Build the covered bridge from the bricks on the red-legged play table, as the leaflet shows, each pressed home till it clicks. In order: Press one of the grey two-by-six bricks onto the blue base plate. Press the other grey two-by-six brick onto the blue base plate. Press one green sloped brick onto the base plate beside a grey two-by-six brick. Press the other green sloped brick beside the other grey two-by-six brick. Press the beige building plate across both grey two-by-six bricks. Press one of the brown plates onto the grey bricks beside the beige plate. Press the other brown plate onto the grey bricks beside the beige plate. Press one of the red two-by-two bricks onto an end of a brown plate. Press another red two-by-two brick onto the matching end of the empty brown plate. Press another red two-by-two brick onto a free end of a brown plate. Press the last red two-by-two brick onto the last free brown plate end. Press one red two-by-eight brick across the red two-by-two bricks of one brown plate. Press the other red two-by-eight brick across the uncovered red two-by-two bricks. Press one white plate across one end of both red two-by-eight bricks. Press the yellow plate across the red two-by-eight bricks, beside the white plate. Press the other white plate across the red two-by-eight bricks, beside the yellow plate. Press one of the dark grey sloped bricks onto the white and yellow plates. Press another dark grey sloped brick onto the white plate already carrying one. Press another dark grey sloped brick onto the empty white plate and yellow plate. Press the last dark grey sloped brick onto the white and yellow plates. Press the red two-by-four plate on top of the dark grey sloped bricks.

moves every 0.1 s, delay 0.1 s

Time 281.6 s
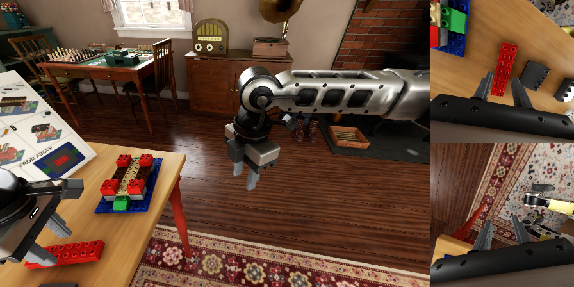C538 R517581318500600500550500414039e589527310 L426591285500600500511500401038e374539235

hold
L501505500
L501511500
L501511500
L500508500
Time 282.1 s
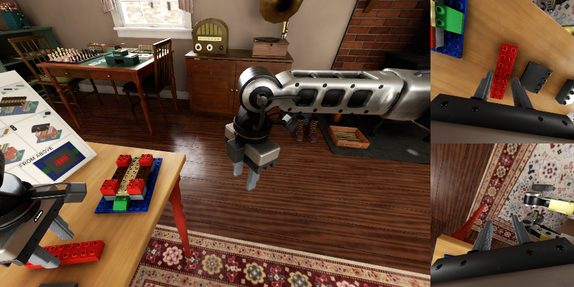C538 R517581318500600500550500414039e589527310 L426593285500600500511500401038e374540235

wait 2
L500500500
hold
L500500500500500500486
hold
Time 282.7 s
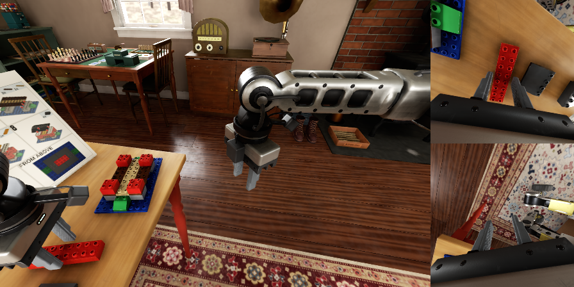C538 R517581318500600500550500414039e589527310 L426595285500600500511500401038e374541235

hold
L500500500500500500497
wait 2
L500500500500500500509
L500502500
L500505500
hold
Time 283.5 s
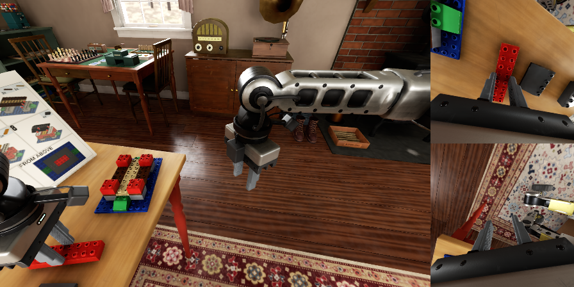C538 R517581318500600500550500414039e589527310 L426595286500600500511500401025e374541235

hold
hold
L500495500500495500490
L500486501500490499500
L501477504500486500500
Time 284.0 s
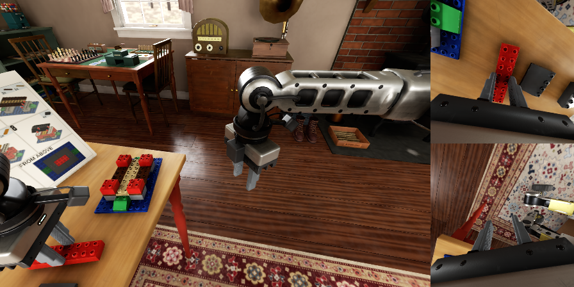C538 R517581318500600500550500414039e589527310 L426595285500600500514500401025e374541235

L501474507500483500500
L502476511500481500500e503489512
L502478515500480500500
L503482519500480500500
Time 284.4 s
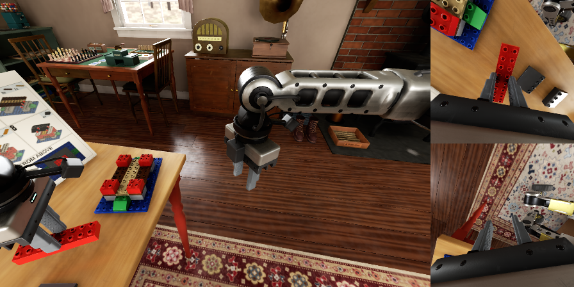C538 R517581318500600500550500414039e589527310 L426585288500600500537500407025e375538238

L503486522500480500500
L504490525500481500500
L504493526500481500500
L504496526500481500500
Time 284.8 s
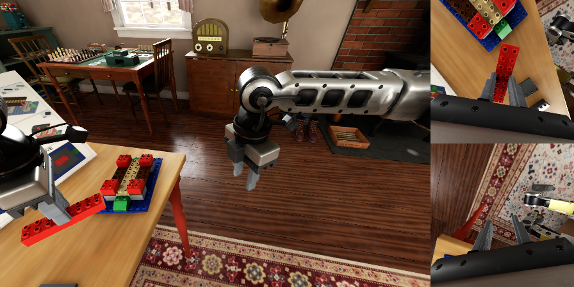C538 R517581318500600500550500414039e589527310 L428578297500600500562500422025e378535246

L504498527501480500500
L504500527501480500500
L504500527500481500500
L504500527500481500500
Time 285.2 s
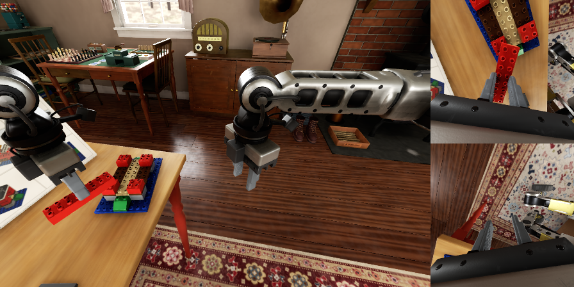C538 R517581318500600500550500414039e589527310 L429577309500600500582500443025e383535255

L505500527501481501500
L505501526501481501500
L504502526500480500500
L504503527500480500500
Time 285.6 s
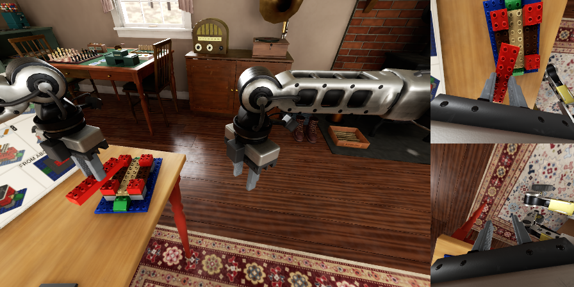C538 R517581318500600500550500414039e589527310 L432578322500600500596500472025e391535265

L504503526501481500500
L504505521501484500500
L502507515500487500500
L501506508500493500500
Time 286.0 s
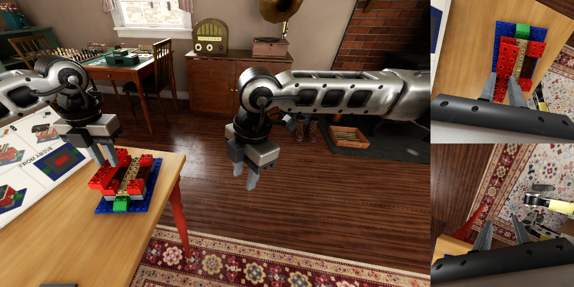C538 R517581318500600500550500414039e589527310 L433579331500600500600500496025e396535270

hold
hold
hold
L500501500500500500500
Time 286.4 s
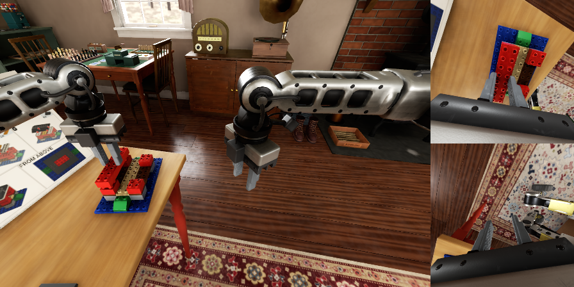C538 R517581318500600500550500414039e589527310 L433580333500600500600500503025e397535271

L500503500
L500504500
L500504500
hold
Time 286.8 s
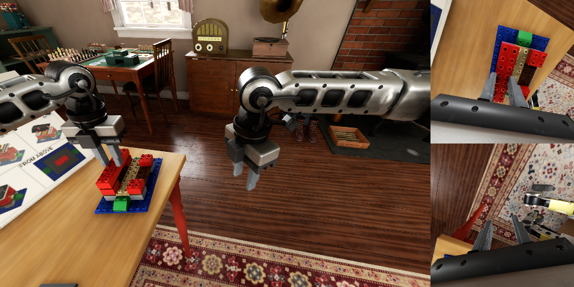C538 R517581318500600500550500414039e589527310 L434582333500600500600500503025e397536271

hold
L500501499500499500500
hold
L501501500
L502501501
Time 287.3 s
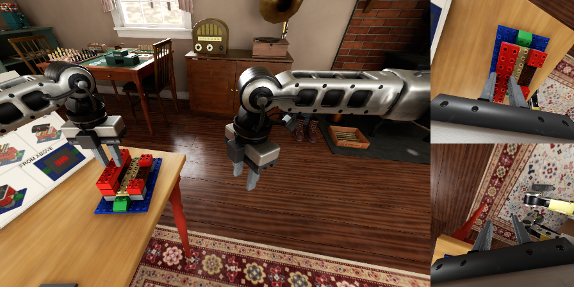C538 R517581318500600500550500414039e589527310 L433582333500600500600500503025e397536271

L501501502
L499501503
L498501502
L497501500
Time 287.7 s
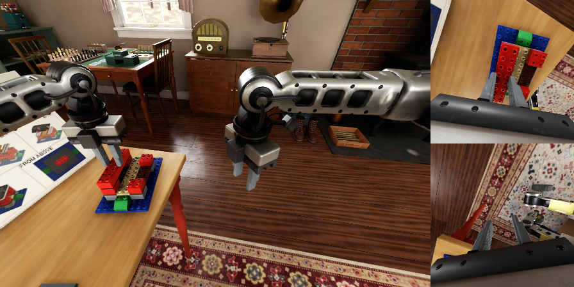C538 R517581318500600500550500414039e589527310 L434582333500600500600500503025e397536272

L499501498
L501501498
L501506499
L501512501
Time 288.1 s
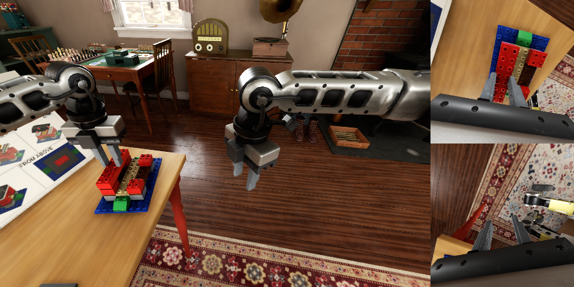C538 R517581318500600500550500414039e589527310 L433582333500600500600500504025e397536271

L500516501
L500518501
L500516500
L500515500
L500509500
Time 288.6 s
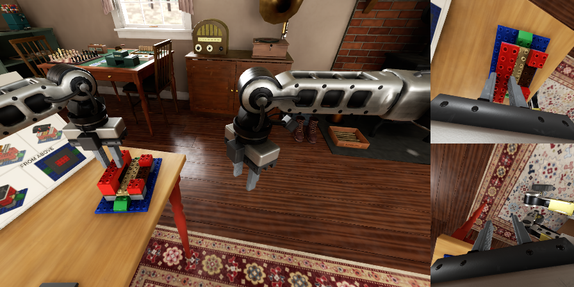C538 R517581318500600501550501414039e589527310 L433583333500600501600500504025e397537272

L500503501
L500501501
hold
hold
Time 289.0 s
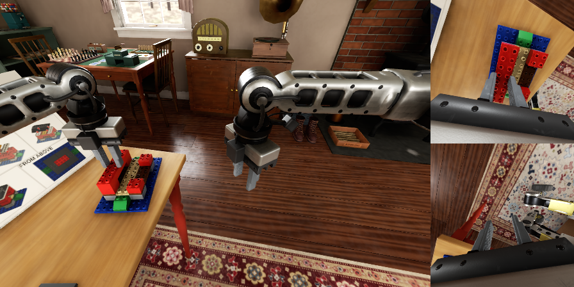C538 R517581318500600500550500414039e589527310 L433583333500600500600500504025e397536271

L501500500500500500513
L501498500
L500496500
L498492497
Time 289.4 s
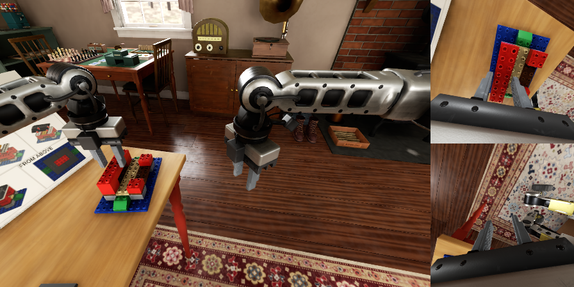C538 R517581318500600500550500414039e589527310 L434582333500600500600500504038e397536271

L488488486500497500500
L478486474500493500500
L469490464500491500500
L465497459500490500500
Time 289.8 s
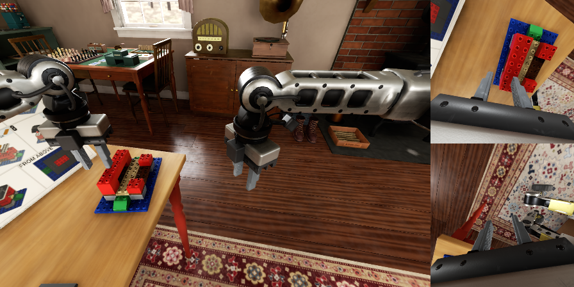C538 R517581318500600500550500414039e589527310 L425577323500600501599500512038e388535262

L463502457499490500500
L463503456499490499500e473499452
L463503456499490499500e476498448
L463503457500490500500e481499448
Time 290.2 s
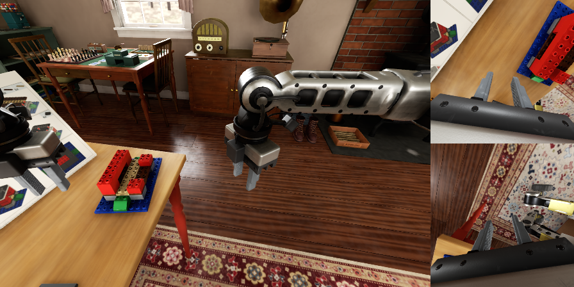C538 R517581318500600500550500414039e589527310 L409578305501600500596499527038e376535241

L464503457500491500500e485498446
L464503457499491500500
L463503457499490500500
L463503457499490500500
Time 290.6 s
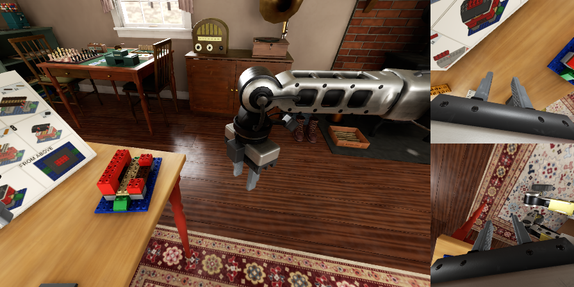C538 R517581318500600500550500414039e589527310 L394579286500600500592499540038e371534218

L464503456499491500500
L464503457500491500500
L463503457500490500500
L463503457499490500500
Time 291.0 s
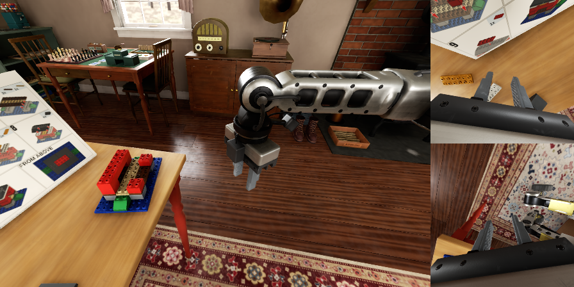C538 R517581318500600500550500414039e589527310 L378580268501600500585499553038e373531196

L463503457500490501500
L463503457500490501500e515496464
L464503457500490500500
L464503457500491500500
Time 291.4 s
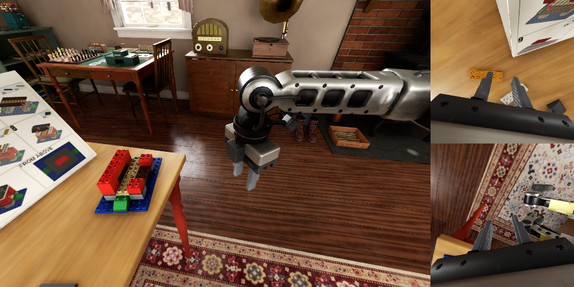C538 R517581318500600500550500414039e589527310 L364581252500600501577500563038e378529183

L464503456499491500500
L463503457499490500500
L463503457500490500500e510500486
L463503457500490501500e509500488
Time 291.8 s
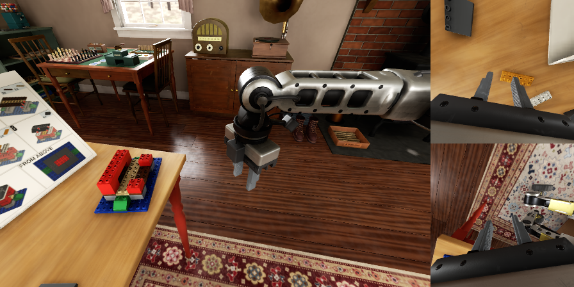C538 R517581318500600500550500414039e589527310 L346583231501600500566499575038e386527171

L464503457500490501500e507500491
L464502457499490501500e504500495
L463503457499490500500e500501500
L463503457500491500500e498500503
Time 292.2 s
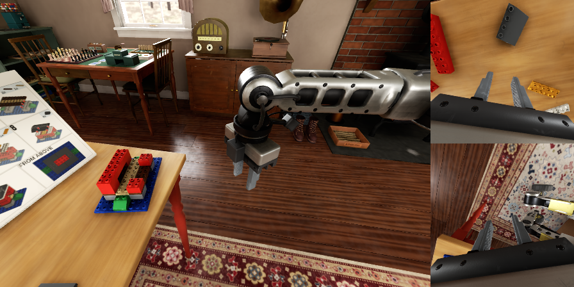C538 R517581318500600500550500414039e589527310 L330584212501600500554500584038e387527169

L463503457500491500500e495502507
L464504457499490501500
L466507460500491501500
L469510464500492501500
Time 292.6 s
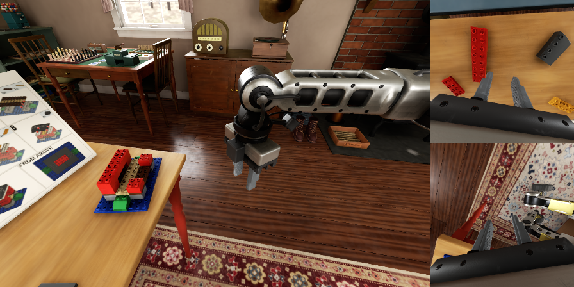C538 R517581318500600500550500414039e589527310 L317585196500600500544500590038e385528171

L478512475499494500500
L487513487499496500500
L494509496500498501500
L498503499
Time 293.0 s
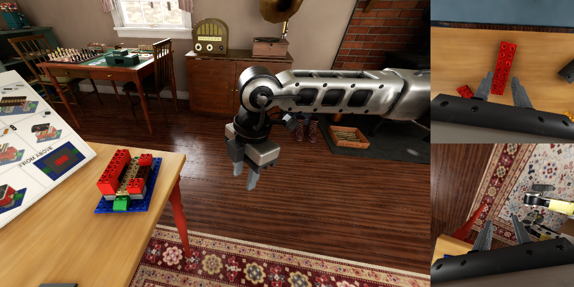C538 R517581318500600500550500414039e589527310 L309590187501600500536500593038e380530179

hold
hold
hold
hold
L500506500
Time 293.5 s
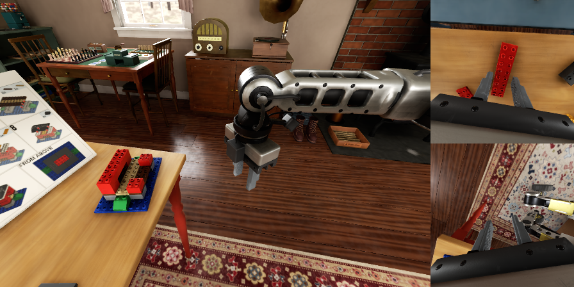C538 R517581318500600500550500414039e589527310 L308590187500600500536500593038e380530179

L500511500
L500511501
L499507501
L500504501
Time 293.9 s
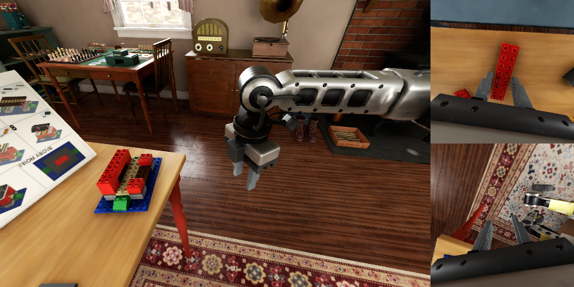C538 R517581318500600500550500414039e589527310 L308594187500600500536500593038e380531180

L500501500
hold
hold
L500500500500500500486
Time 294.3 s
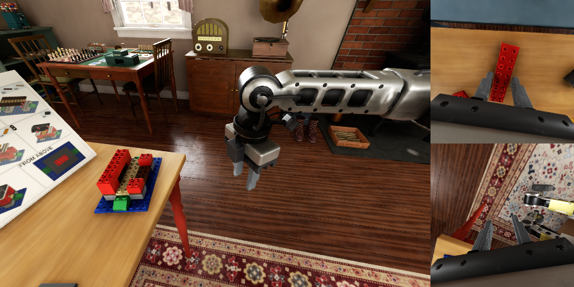C538 R517581318500600500550500414039e589527310 L308595187500600500536500593038e380531180

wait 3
L500501500
L500503500
L500505500
hold
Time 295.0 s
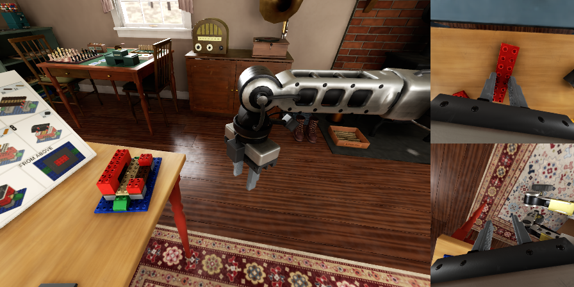C538 R517581318500600500550500414039e589527310 L308595187500600500536500593025e380531180

hold
hold
L503495504499500499490
L509487509499500499490
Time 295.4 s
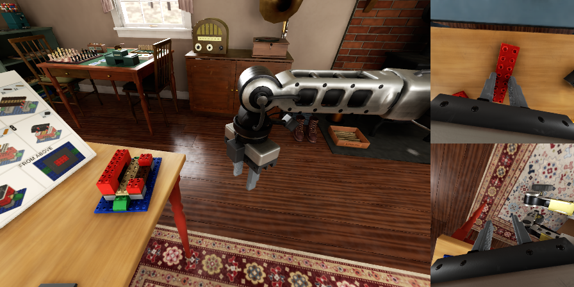C538 R517581318500600500550500414039e589527310 L309595188500600500536500593025e380531180

L521482521500500500490e514495477
L532482532
L537487538
L539491539
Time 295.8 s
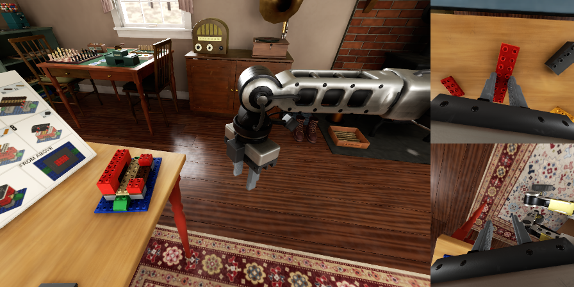C538 R517581318500600500550500414039e589527310 L318588197500600500536501593025e385529172

L539493540
L539493540e507499492
L539493540e503502496
L539493541
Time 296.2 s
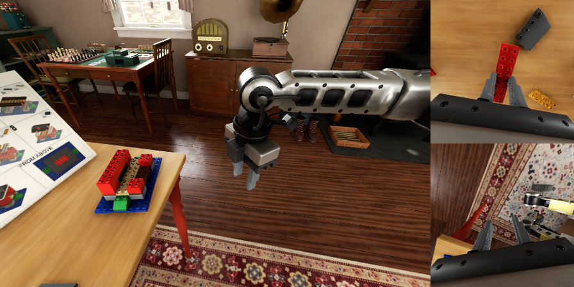C538 R517581318500600500550500414039e589527310 L337585216499600500536501593025e389527166

L539494541
L539494540
L539493540e491503511
L539493540e488504516
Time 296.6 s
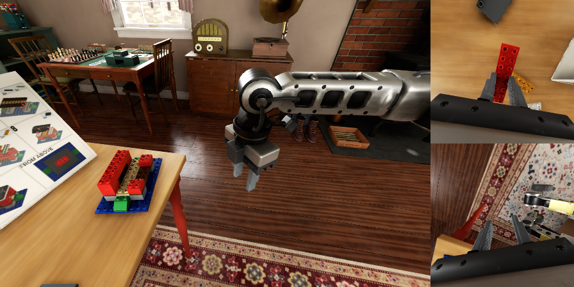C538 R517581318500600500550500414039e589527310 L352583231500600500536500593025e388526168

L538493540e486504519
L538493539e484504524
L538493540500503500500e482505529
L539494540500506500500e482505533
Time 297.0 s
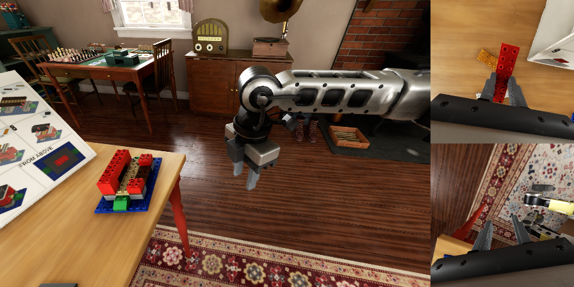C538 R517581318500600500550500414039e589527310 L368579248500600500537500593025e382528176

L539493540500511499500e482506537
L538494539500514499500
L538493540501516500500
L539493540501516500500
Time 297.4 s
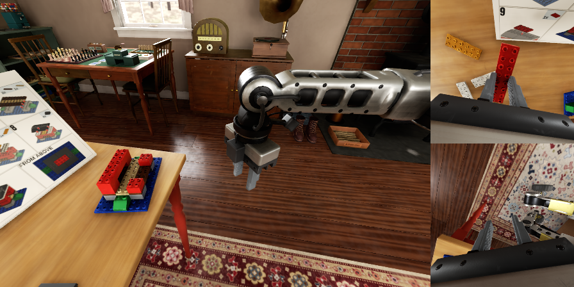C538 R517581318500600500550500414039e589527310 L385576265500600500552500586025e375530192

L539493540500516499500
L538493539500516499500
L538493539500516500500e500502557
L538494539500516500500
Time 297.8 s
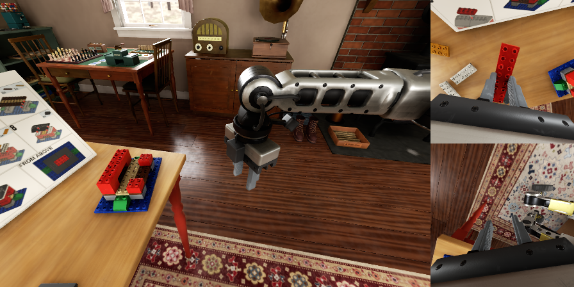C538 R517581318500600500550500414039e589527310 L402573282500600500571500571025e371534215

L538493540500516500500
L539493540501516500500
L539493540501516500500
Re500501500 L539494539501516499500e522488548
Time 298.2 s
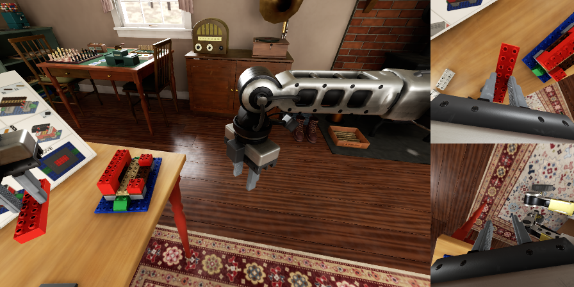C538 R517581318500600500550500414039e589527310 L418570298500600500585500552025e376534240

L538497540500516499500e526486546
L537500541501516500500e529491543
L536508541501517500500
L534513540501516500500
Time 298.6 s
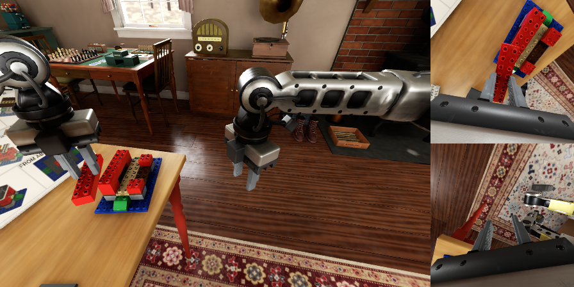C538 R517581318500600500550500414039e589527310 L435569316500600500595500530025e387529261

L530518538501515500500
L525522534500514500500
L518520525500511500500
L511515516501507500500
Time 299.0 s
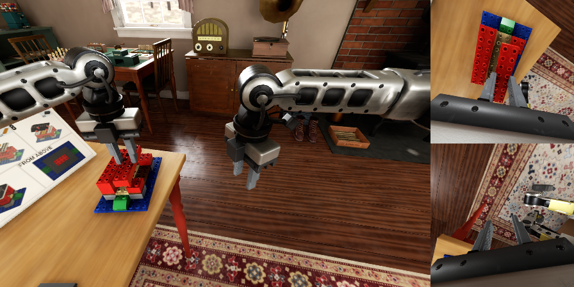C538 R517580318500600500550500414039e589527310 L447577331500600499600500509025e401531275

L504508508
hold
L499501500500500499500
hold
